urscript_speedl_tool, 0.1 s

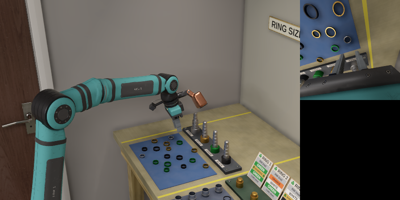R 82 944 1707, 21 98 6, -27 0 96, 32. Camera 999, -2 43 90, 100 4 0

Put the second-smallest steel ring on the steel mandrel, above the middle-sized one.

speedl(in_tool([0.067, -0.002, 0.024, 0.03, -0.04, 0.11]), a=5)
rq_move(180)
